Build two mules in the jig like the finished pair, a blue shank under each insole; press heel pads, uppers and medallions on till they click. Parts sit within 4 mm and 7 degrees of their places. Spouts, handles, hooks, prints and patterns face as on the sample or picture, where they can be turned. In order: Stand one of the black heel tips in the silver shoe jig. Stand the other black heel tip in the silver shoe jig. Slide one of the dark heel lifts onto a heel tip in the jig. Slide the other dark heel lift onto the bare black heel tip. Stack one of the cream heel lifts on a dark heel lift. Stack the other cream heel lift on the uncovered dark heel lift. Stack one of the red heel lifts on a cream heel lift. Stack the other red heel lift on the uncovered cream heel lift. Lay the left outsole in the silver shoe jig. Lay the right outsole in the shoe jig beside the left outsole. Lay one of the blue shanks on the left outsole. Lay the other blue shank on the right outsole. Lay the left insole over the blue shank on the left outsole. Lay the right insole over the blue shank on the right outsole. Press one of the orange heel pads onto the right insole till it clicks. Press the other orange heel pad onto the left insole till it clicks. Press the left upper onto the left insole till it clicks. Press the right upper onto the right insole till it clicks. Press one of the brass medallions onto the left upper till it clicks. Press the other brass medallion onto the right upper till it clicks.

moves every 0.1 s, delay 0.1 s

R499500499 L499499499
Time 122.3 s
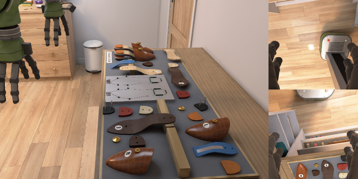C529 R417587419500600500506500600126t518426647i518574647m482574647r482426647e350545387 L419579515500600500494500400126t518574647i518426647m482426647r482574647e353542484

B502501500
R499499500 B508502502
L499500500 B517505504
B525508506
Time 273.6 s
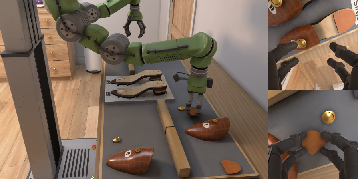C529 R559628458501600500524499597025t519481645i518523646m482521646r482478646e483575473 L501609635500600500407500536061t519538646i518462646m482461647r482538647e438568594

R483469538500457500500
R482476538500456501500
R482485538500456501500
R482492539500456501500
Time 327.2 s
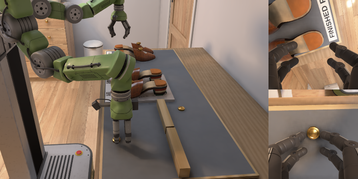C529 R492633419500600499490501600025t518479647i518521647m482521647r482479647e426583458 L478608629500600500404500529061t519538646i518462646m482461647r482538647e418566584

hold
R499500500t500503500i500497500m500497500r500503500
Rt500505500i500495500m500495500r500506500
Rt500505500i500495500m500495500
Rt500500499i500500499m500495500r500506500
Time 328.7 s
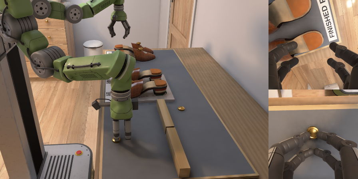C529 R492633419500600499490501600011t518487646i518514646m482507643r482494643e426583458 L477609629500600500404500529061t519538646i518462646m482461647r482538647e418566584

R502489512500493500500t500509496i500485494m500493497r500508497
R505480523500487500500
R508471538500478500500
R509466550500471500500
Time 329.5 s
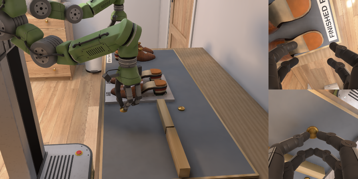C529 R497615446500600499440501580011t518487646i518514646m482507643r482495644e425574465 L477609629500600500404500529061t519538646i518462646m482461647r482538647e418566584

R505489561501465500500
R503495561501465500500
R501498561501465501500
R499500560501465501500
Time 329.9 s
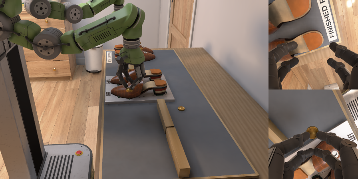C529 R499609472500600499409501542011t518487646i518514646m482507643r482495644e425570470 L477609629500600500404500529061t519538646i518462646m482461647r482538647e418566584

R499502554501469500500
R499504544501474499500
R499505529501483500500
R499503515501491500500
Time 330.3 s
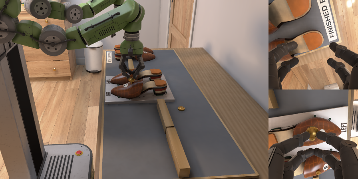C529 R499610494500600499400500498011t518487646i518514646m482507643r482495644e427569475 L478609629500600500404500529061t519538646i518462646m482461647r482538647e418566584

R499502505
hold
R499500499
hold
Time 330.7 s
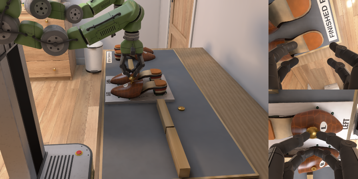C529 R499611498500600499400500490011t518487646i518514646m482507643r482495644e428569476 L477609629500600500404500529061t519538646i518462646m482461647r482538647e418566584

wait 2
R499500498
R500501497501500500500
R500502498
R499503499
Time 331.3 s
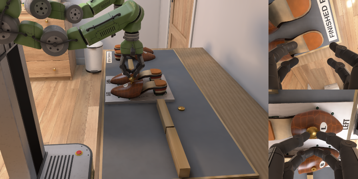C529 R499612498500600500400500490011t518487646i518514646m482507643r482495644e428569476 L477609629500600500404500529061t519538646i518462646m482461647r482538647e418566584

R499504499
R499505499
hold
hold
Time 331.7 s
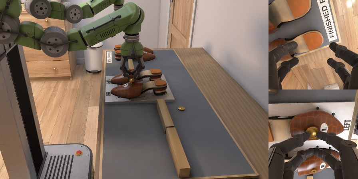C529 R499613498500600500400500490011t518487646i518514646m482507643r482495644e427570476 L477609629500600500404500529061t519538646i518462646m482461647r482538647e418566584

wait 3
R499500499
hold
hold
R499503499
R499505499
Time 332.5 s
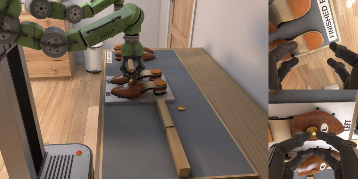C529 R499614498500600500400500490011t518487646i518514646m482507643r482495644e427571476 L477609629500600500404500529061t519538646i518462646m482461647r482538647e418566584

R498508499
R499511499
R499514499
R499516499
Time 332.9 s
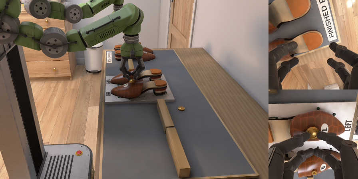C529 R499614498501600500400501491011t518487645i518514645m482507643r482495644e427571476 L477608629500600500404500529061t519538646i518462646m482461647r482538647e418566584

R498516498501500501500
R498517498
hold
hold
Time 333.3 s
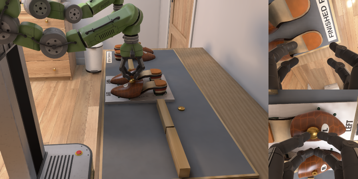C529 R499614498502600499400502491011t518488645i518515645m482507643r482495644e427572476 L477608629500600500404500529061t519538646i518462646m482461647r482538647e419566584

R498511498
R498506498
R498502498
R498499498
R498497499
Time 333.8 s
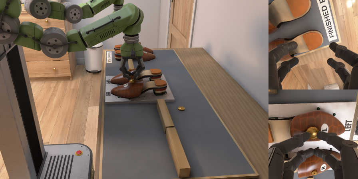C529 R499614498501600499400501491011t518487645i518515645m482507643r482495644e427571476 L477609629500600500404500529061t519538646i518462646m482461647r482538647e419567584

R499497499
R499497499
hold
hold
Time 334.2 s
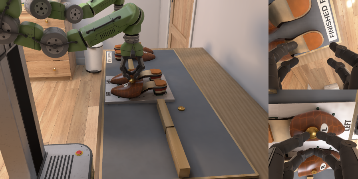C529 R499613497500600500400500491011t518487646i518514646m482507643r482495644e427571476 L478609629500600500404500529061t519538646i518462646m482461647r482538647e418566584

hold
R499500499t500508497i500488495m500495498r500505497
R499502499t500501499i500496498m500503501r500496500
Rt500493500i500506500m500513502r500486502
Rt500491501i500509501m500516503r500483503
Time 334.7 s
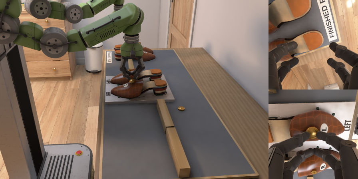C529 R499614498500600500400500491011t518486646i518514646m482508644r482493644e427571476 L477608629500600500404500529061t519538646i518462646m482461647r482538647e418566584

Rt500490501i500511501
R499499499t500495501i500506501
R499494499
R500488499t500502500i500498500m500499500r500501500
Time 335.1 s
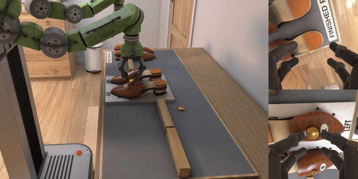C529 R499614497500600500400500491030t518476647i518523647m482522646r482478646e427571476 L478609629500600500404500529061t519538646i518462646m482461647r482538647e418566584

R506483496500499500500t500504499i500495499m500495499r500505499
R514482492500498500500t500502500i500498500m500499500r500501500
R529487483500495500500t500504499i500495499m500495499r500505499
R542496476500493500500t500500501i500501501m500501501r500499501
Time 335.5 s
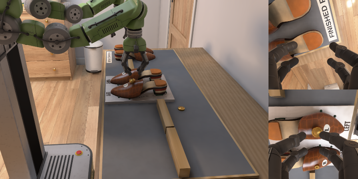C529 R503607495500600500401500489024t518479646i518520646m482520646r482480646e430567476 L477608629500600500404500529061t519538646i518462646m482461647r482538647e418566584

R552506471500492500500t500499500i500501500
R557515469500491499500
R558526468500491499500m500501500
R557535469500491498500i500501500
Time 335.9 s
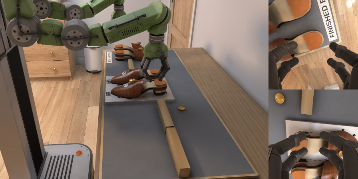C529 R525611484499600500403499477025t518479646i518520646m482520647r482480647e448563475 L478609629500600500404500529061t519538646i518462646m482461647r482538647e418566584

R552539471500492498500
R545536475500493498500
R530525483500495498500
R515514491
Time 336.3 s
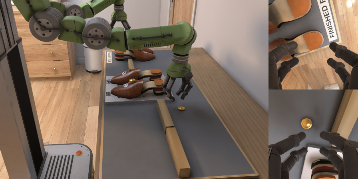C529 R546626473498600500406498466026t518479646i518521646m482521647r482479647e468561471 L478609629500600500404500529061t519538646i518462646m482461647r482538647e418566584

R505506497
R500501500500500498500
hold
hold
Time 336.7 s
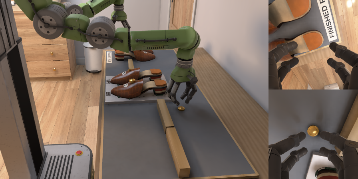C529 R548628472500600500406500465026t518479646i518521646m482521647r482479647e471559470 L477608629500600500404500529061t519538646i518462646m482461647r482538647e418566584

hold
hold
R499506500
R499512500
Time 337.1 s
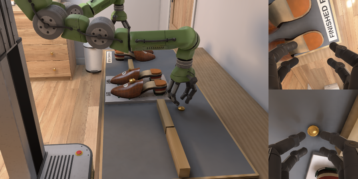C529 R549629472500600500406500465026t518479646i518521646m482521647r482479647e471560470 L478609629500600500404500529061t519538646i518462646m482461647r482538647e418566584

R499512500
R499507500
R499504499
hold
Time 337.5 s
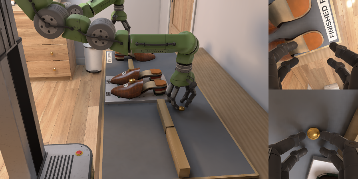C529 R549633472500600500406500465026t518479646i518521646m482521647r482479647e472561470 L478609629500600500404500529061t519538646i518462646m482461647r482538647e418566584

hold
Rt500502500i500498500m500497500r500503500
Rt500504500i500496500m500495500r500506500
Rt500504500i500496500m500495500
Rt500504500i500495500m500495500r500506500
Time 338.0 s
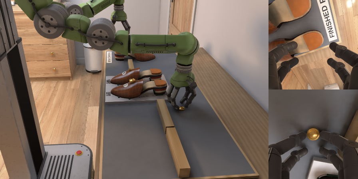C529 R549633472500600500406500465023t518480646i518520646m482519647r482482647e472561470 L477609629500600500404500529061t519538646i518462646m482461647r482538647e418566584

Rt500501499i500498499m500498499r500502499
Rt500505498i500492497m500493497r500507497
Ri500491497m500493497r500507497
Rt500506499
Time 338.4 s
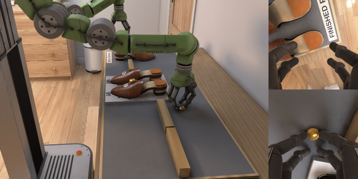C529 R549633472500600500406500465020t518482646i518518646m482514646r482487646e472561470 L477609629500600500404500529061t519538646i518462646m482461647r482538647e418566584

Rt500505499
Rt500505499i500492498m500497499r500503499
Rt500504499i500492498m500496499r500504499
Rt500505498i500491497m500495498r500505498
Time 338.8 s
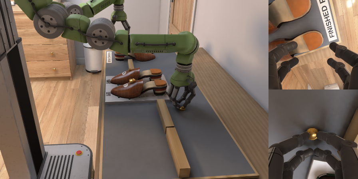C529 R549633472500600500406500465011t518486645i518514645m482508644r482493644e472561470 L477608629500600500404500529061t519538646i518462646m482461647r482538647e418566584

R498499500t500506498i500490496m500494498r500506498
R498496500i500488496m500493498r500507497
R496487503500499500500t500508497i500487495m500492497r500508496
R492477507500498500500
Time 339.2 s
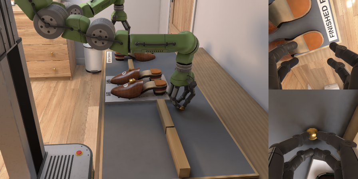C529 R548632472500600500406500465011t518486646i518513645m482506644r482494644e471561470 L478609629500600500404500529061t519538646i518462646m482461647r482538647e418566584

R480468518500495500500
R469463529500492500500
R460463539500489500500
R456466544500488500500
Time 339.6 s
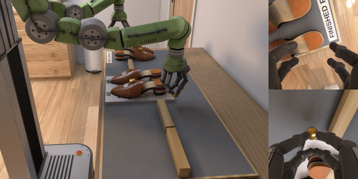C529 R540619481501600500410501457011t518486646i518513645m482506644r482494644e464562473 L477609629500600500404500529061t519538646i518462646m482461647r482538647e418566584

R453474546500488501500
R453483546500488502500
R453492546500487502500
R454497546501487501500
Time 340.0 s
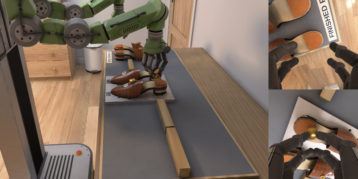C529 R520609499501600500418501442011t518486646i518513645m482506644r482494644e448563479 L477609629500600500404500529061t519538646i518462646m482461647r482538647e418566584

R453500546501487501500
R454500545500487501500
R458502542500489501500
R464504535500491501500
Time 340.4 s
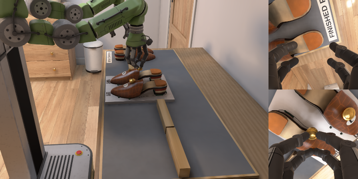C529 R502609518502600500430501428011t518486646i518513645m482506644r482494644e435565483 L477609629500600500404500529061t519538646i518462646m482461647r482538647e418566584

R475505523501493501500e489497503 Le501501500
R487504512501496501500
R495503504
hold
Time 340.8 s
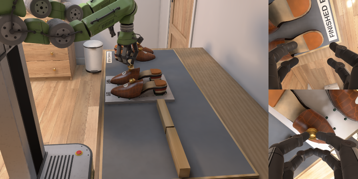C529 R493611527501600500436500423011t518486646i518513645m482506644r482494644e430565485 L478608629500600500404500529061t519538646i518462646m482461647r482538647e419567584

hold
hold
R499500499
R498502498
R498503498
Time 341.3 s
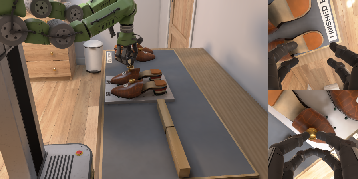C529 R493611527500600500436500423011t518486646i518513645m482506644r482494644e430566485 L477609629500600500404500529061t519538646i518462646m482461647r482538647e418567584

R499504498
R499504499
R499504499
R499503499
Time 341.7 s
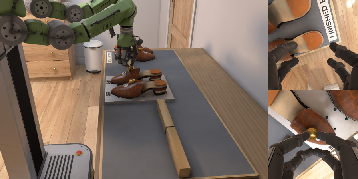C529 R493613527500600500436500423011t518486646i518513645m482506644r482494644e429567485 L477609629500600500404500529061t519538646i518462646m482461647r482538647e418567584

hold
R499500499
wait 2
R499502499
R499505499
R499508499
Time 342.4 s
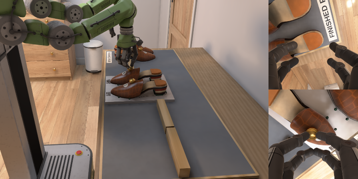C529 R493614527501600500436501423011t518486646i518513645m482506644r482494644e429567485 L477609629500600500404500529061t519538646i518462646m482461647r482538647e418567584

R499511499
R499514499
R499516499
R498517498
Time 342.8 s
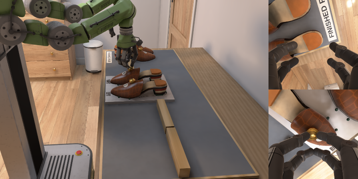C529 R493614527502600500436502423011t518487645i518514645m482506644r482494644e429568485 L477608629500600500404500529061t519538646i518462646m482461647r482538647e419567584

R498517498500500503500
hold
hold
R498511498
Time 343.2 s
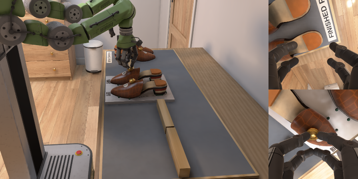C529 R493614527503600500436502423011t518488645i518515644m482506644r482494644e429568485 L477608629500600500404500529061t519538646i518462646m482461647r482538647e419567584

R498506498
R498502498
R498499498
R498497498
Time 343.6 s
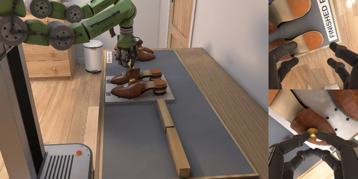C529 R493614527501600500436500423011t518487645i518514645m482506644r482494644e430567485 L478609629500600500404500529061t519538646i518462646m482461647r482538647e419567584

R499497499
R499497499
hold
hold
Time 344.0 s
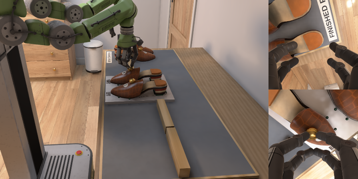C529 R493613527500600500436500423011t518486646i518513646m482506644r482494644e430567485 L477609629500600500404500529061t519538646i518462646m482461647r482538647e418567584

hold
R499500499t500507497i500489495m500494497r500506497
R499501499t500501499i500497498m500503500r500497500
R499501499t500494500i500507500m500513502r500486502
Rt500491501i500510501m500516503r500483503
